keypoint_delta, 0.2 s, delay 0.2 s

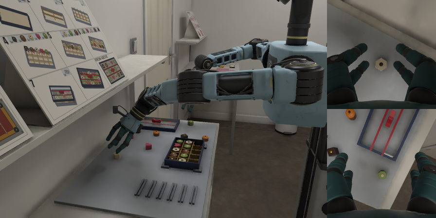R 100 420 1327, -41 91 -8, -20 0 98, 112, tips 19 -66 131, 19 66 131, -19 66 131, -19 -66 131. L -187 473 987, -62 77 -18, -28 1 96, 48, tips 19 32 131, 19 -32 131, -19 -32 131, -19 32 131. Base. Camera 1364, 0 32 95, 100 -1 0

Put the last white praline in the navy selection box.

R500500500t500500500i500500500m500500500r500500500 L498507499501499497498499505t500498500i500502500m500502500r500497500 B500500500
